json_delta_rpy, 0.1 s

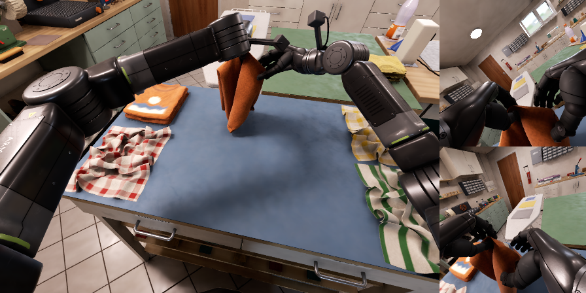R 681 -22 1095, 4 82 -58, 100 -1 5, 59, tips 15 10 124, 21 84 125, 4 84 125, -13 84 122, -28 87 109. L 701 37 1128, 52 -2 -85, -85 3 -52, 0, tips 14 -42 123, 21 -56 125, 5 -57 126, -13 -52 122, -28 -54 109. Base. Head 9 46. Camera 89 12 1396, 67 10 -74, 15 -99 -1

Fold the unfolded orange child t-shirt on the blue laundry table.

{"right": {"position": {"x": 0.2, "y": 0.5, "z": -0.1}}, "left": {"grip": 0.01}}
